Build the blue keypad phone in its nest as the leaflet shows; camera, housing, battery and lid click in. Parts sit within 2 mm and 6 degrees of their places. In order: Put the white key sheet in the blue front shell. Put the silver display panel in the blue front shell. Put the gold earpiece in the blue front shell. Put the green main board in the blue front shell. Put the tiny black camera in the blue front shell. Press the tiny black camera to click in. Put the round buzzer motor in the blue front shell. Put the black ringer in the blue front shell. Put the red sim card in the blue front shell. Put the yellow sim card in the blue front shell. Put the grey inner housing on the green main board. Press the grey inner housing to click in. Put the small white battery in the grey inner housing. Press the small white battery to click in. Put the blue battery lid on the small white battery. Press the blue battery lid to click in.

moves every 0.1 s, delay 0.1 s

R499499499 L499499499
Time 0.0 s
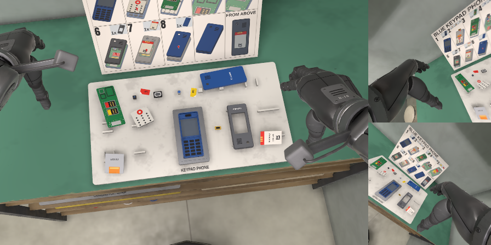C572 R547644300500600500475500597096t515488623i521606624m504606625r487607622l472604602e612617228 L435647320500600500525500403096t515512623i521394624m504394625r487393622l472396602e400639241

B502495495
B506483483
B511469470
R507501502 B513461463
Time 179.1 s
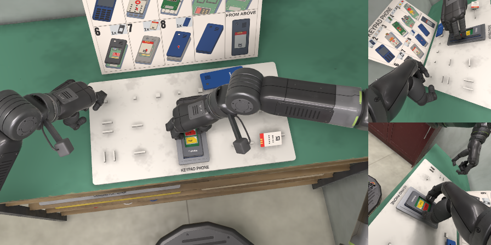C572 R501711312498600501401498487032t515522624i524570625m506568624r490540566l479539560e600653298 L443701319500600500433500426013t518473607i517433608m507457574r490460566l479461559e389688245

Rt500502500m500503502
Rt501506500i500498500m500500501r500500499l500500499
R503509500i500499500
R503504500t500502500i500501500m500502501
R502499500t500497500i500504500m500505501r500500501l501500501
R502495499t500496500i500505500m500505501
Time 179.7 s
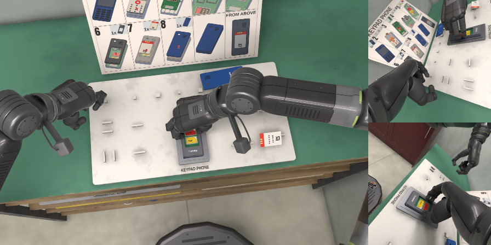C572 R502711312499600501401499487031t515524624i524570625m506570624r490540565l478539559e600653298 L443701319500600500433500426013t518473607i517433608m507457574r490460566l479461559e389688245

R501492499t500495500m500505501
R501491498
R503491498500499500500t500499500
R506491499500496499500
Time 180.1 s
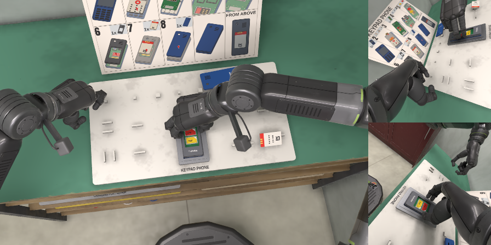C572 R502709312499600500401499487040t515519624i524574625m506575625r490540566l479539560e600652297 L443701319500600500433500426013t518473607i517433608m507457574r490460566l479461559e389687244

R512492499500490499500
R519496499500483497500e504506500
R526498498500476496500e503509501
R532498498500471495500e503510501
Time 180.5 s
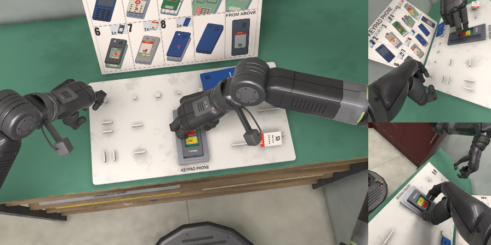C572 R508707312502600501405502470041t515519624i524574625m506575625r490540566l479539560e602654297 L443701319500600500433500426013t518473607i517433608m507457574r490460566l479461559e389688245

R537499496501467495500e502508501
R541500496502463494500e500505501
R543500496502461494500e501503500
R543500496503461494500e503502499
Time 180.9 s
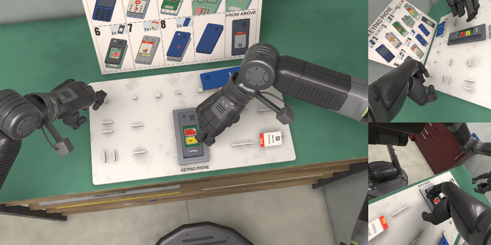C572 R523706311508600506431509429041t515519624i524574625m506575625r490540566l479539560e604657297 L443701319500600500433500426013t518473607i517433608m507457574r490460566l479461559e389687244

R543500495504461494500e506499497
R542500496505463495500e508499496
R539499496504466496500e511498494
R535500496504469497500
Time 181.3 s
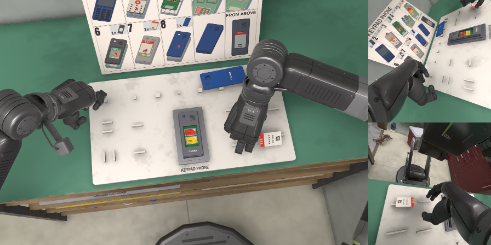C572 R540706310508598516478518404041t515519624i524574625m506575625r490540566l479539560e608657295 L443701319500600500433500426013t518473607i517433608m507457574r490460566l479461559e389688244

R528500497504475497500
R521500498503482498500
R514499498502489499500
hold
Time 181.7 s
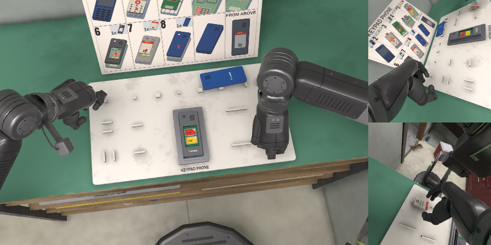C572 R551706310504597523510522403041t515519624i524574625m506575625r490540566l479539560e612657292 L443701319500600500433500426013t518473607i517433608m507457574r490460566l479461559e389688244

hold
hold
hold
hold
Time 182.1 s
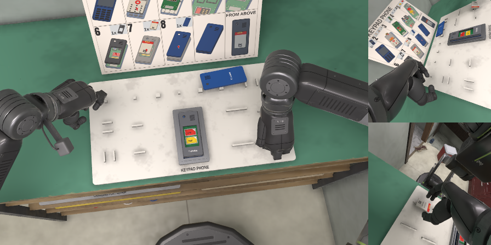C572 R551706309504597523512523403041t515519624i524574625m506575625r490540566l479539560e612657292 L443701319500600500433500426013t518473607i517433608m507457574r490460566l479461559e389688244

Rt500497501i499505501m500495498
Rt500487502i497515502m499483488
Rt500477500i495524500m499471468
Rt500475498i494524497m500476459
Rt500482497i494515497m501489466
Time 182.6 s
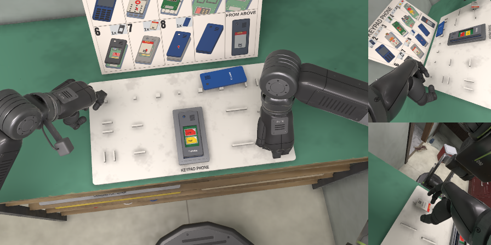C572 R551706309504597523512523403055t515502626i520595626m505549601r490540566l479539560e612657292 L443701319500600500433500426013t518473607i517433608m507457574r490460566l479461559e389688244

Rm501498486
Rm501499494
Rm500500496
Rt500507502i500498501
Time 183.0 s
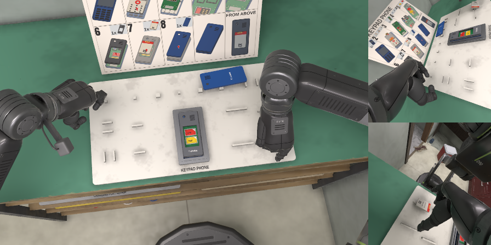C572 R551706309504597523512523403071t515488623i515605624m506543577r490540566l479539560e612657292 L443701319500600500433500426013t518473607i517433608m507457574r490460566l479461559e389688244

R501502499t500513502i500493502
R501505500t501515500i500488502
R501506500t500511496i500489500
R500506499t500508491
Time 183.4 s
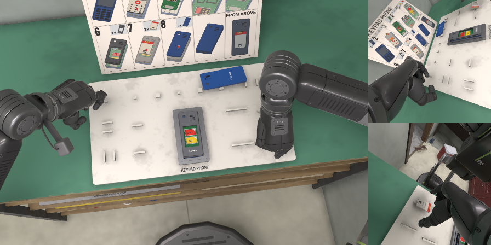C572 R552708310504597523512523403050t515503624i515593627m506544574r490540566l479539560e612658293 L443701319500600500433500426013t518473607i517433608m507457574r490460566l479461559e389688244

R500506499t501511483i500498497
R500506499t501509486i500494490
R501505499t501508491i501489482
R501505499t500503497i501490484
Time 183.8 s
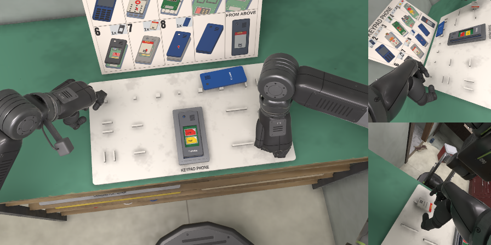C572 R551711310504597523512523403033t516516608i515584620m506544574r490540566l479539560e612659293 L443701319500600500433500426013t518473607i517433608m507457574r490460566l479461559e389688244

R501505499t500503499i501494493
R501505499t500505499i499500503r500500499l500500499
R501504499t500502500i500498500r500500499l500500499e499498500
R500503499i501497497e497497501
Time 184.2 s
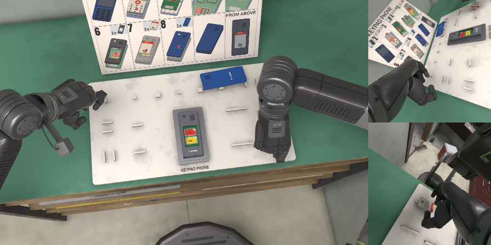C572 R552713310504597523512523403025t516521606i516577610m506544574r490540566l479539559e613660293 L443701319500600500433500426013t518473607i517433608m507457574r490460566l479461559e389688244

R500502499500499500500t500502500i501494496m500500498r500500498l500500499e498500501
R500502499t500499500i500499499m500500501r500500501l500500501
R501501500t500501500i500498500m500499500r500500501l500500501
R501502499t500499500i500501501m500500501
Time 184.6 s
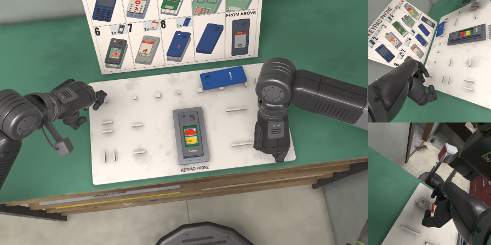C572 R551714310504597523513522403022t516521606i517573607m506544574r490540565l479539559e612660293 L443701319500600500433500426013t518473607i517433608m507457574r490460566l479461559e389687244

R501501499t500499500i500501501
hold
hold
hold
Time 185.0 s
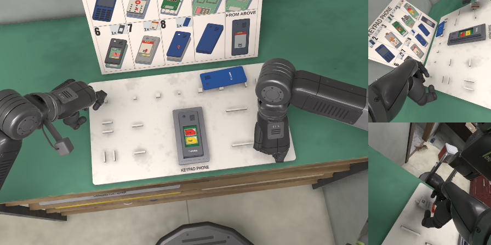C572 R552715310504597523513522403023t516520606i517573608m506544574r490540566l479539560e612660293 L443701319500600500433500426013t518473607i517433608m507457574r490460566l479461559e389687244

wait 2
R500501499
R499504499501500499500
R499506499
R499507500
R499507500
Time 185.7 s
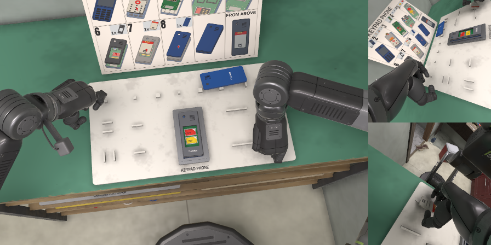C572 R551717310505597524513523404023t516520606i517573608m506544574r490540566l479539560e612661294 L443701319500600500433500426013t518473607i517433608m507457574r490460566l479461559e389687244

R500506499
R500504499
R501502499500501499500
hold
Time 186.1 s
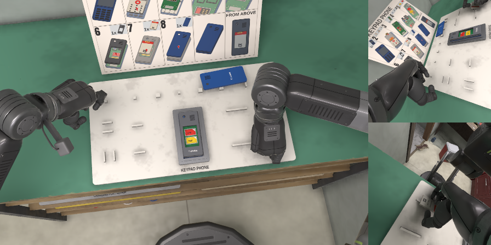C572 R551720310506597524513523404023t516520606i517573608m506544574r490540566l479539560e611662294 L443701319500600500433500426013t518473607i517433608m507457574r490460566l479461559e389687244

R501500499500500500500
hold
hold
Rt500503500i500497500
Rt501505500i501495500
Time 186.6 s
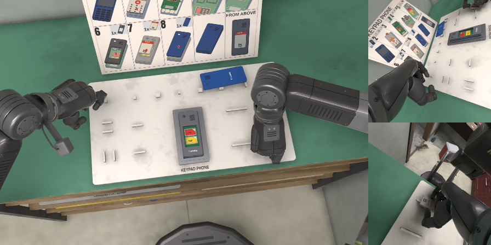C572 R551720310506597524513523403023t516521606i517573608m506544574r490540566l479539560e611662294 L443701319500600500433500426013t518473607i517433608m507457574r490460566l479461559e389687244

hold
Ri500495500
Rt500498500i500499500
Rt499501499i500497498m500500498r500500499l500500499
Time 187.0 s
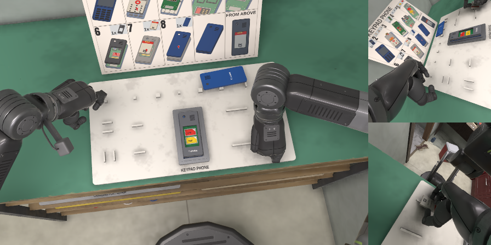C572 R551720310506597524513523403018t517523606i517569608m506544574r490540566l479539560e611662294 L443701319500600500433500426013t518473607i517433608m507457574r490460566l479461559e389687244

R500499500t500502499m500500497r500500497l501500497
Rt500504499i500496499m500500497
Rt501504499i501495499m500500497r500500497l501501497
Rm500500497r500500497
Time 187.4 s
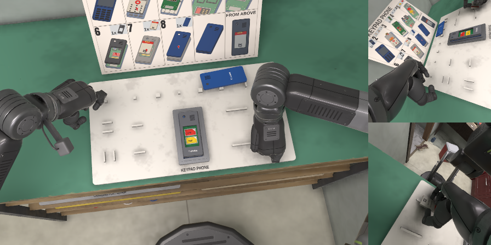C572 R551720310506597524513523403017t517524606i517568608m506544571r490540563l479539556e611662294 L443701319500600500433500426013t518473607i517433608m507457574r490460566l479461559e389687244

Rt500504499m500500497r500500497l500500498
R501499499m500500497r500500497l500500498
R501496499m500500497l500500498
R500493499i501494498m500500497r500501497l500501498
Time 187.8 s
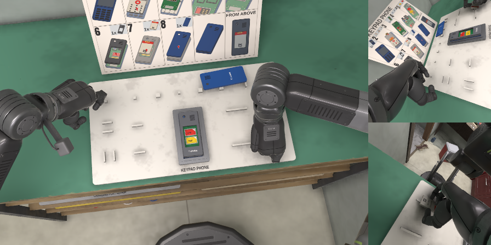C572 R551719310506597524513523403016t517525606i517569608m506544567r490540559l479540554e611662294 L443701319500600500433500426013t518473607i517433608m507457574r490460566l479461559e389687244

R497489499500503500500
R493486499499507500500m500501497l500501498
R485484500497514500500r499501499
R477485501496521500500e485493507
